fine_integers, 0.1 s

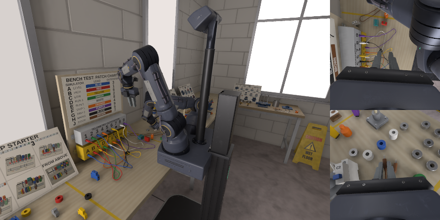R 393 -281 31, -44 -53 -72, -77 64 0, 11. L 419 90 363, -1 -26 -97, -100 0 1, 21. Base. Camera -271 877 679, 47 -83 -32, -86 -50 4
39344,-28086,3079,10254,-21852,4148,1099,41925,9037,36338,20859,-20759,2640,2063,0,0,0

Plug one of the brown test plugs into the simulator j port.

39481,-27951,7456,9694,-22250,3802,0,41894,9056,36354,20861,-20763,2648,2063,-4,4,0
